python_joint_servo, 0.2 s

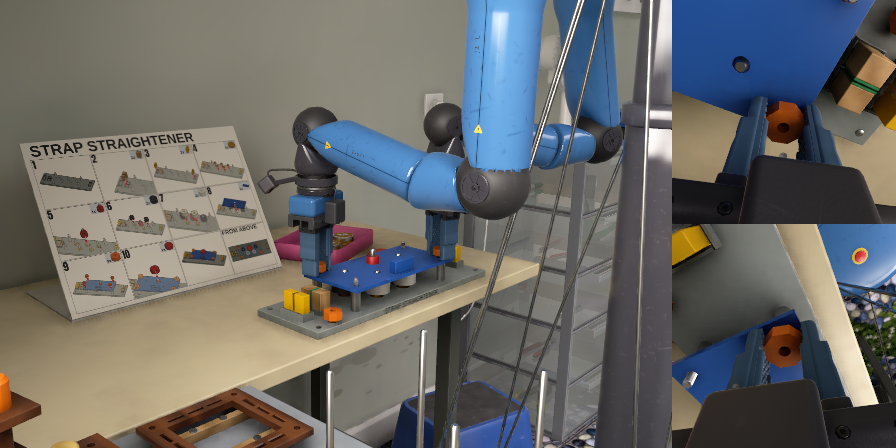R joints -49 -20 123 0 -103 170, 232 -43 55, 0 0 -100, -85 52 0, 27. L joints -13 -7 112 0 -105 -170, 380 145 55, 0 0 -100, 5 100 0, 27. Torso joints 686. Base. Camera -185 1143 404, 46 -86 -24, -88 -47 0
right.servo_j([-0.847, -0.348, 2.141, 0.004, -1.791, 2.967])
right.gripper.move(0.027)
left.servo_j([-0.231, -0.125, 1.953, 0.000, -1.827, -2.959])
left.gripper.move(0.027)
torso.move(0.686)
base.move(0.000, 0.000, 0.000)

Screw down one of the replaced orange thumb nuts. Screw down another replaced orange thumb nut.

right.servo_j([-0.848, -0.351, 2.143, 0.004, -1.790, 2.968])
right.gripper.move(0.039)
left.servo_j([-0.235, -0.130, 1.957, 0.000, -1.827, -2.948])
left.gripper.move(0.039)
